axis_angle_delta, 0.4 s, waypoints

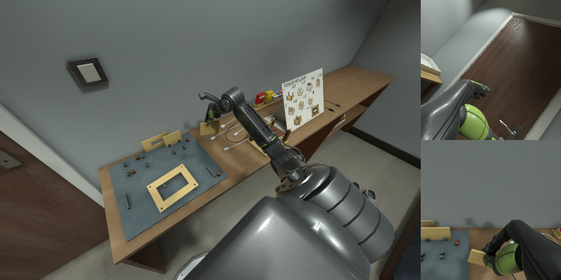R 523 -406 181, 18 29 -94, 83 -56 -1, 0, tips 14 37 124, 24 50 125, 6 53 125, -11 43 56, -22 42 51. L 255 436 388, 90 -44 0, -42 -85 -33, 96, tips 15 12 123, 21 -106 124, 4 -106 125, -13 -107 122, -28 -104 102. Base. Head -40 45. Camera 82 -53 633, 54 -45 -71, -64 -77 0

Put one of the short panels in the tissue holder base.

right position: -7.5 -14.7 2.1; rotation: 0.00 0.03 -1.00 28.2; thumb: 0.3 1.5 -0.5; index: -0.1 -0.2 -0.1; middle: 0.0 -0.5 -0.2; ring: 0.0 0.0 0.0; little: 0.1 0.0 0.0
left position: -0.1 0.0 0.0
base: 0.0 0.0 0.0
head: 0.1 0.0
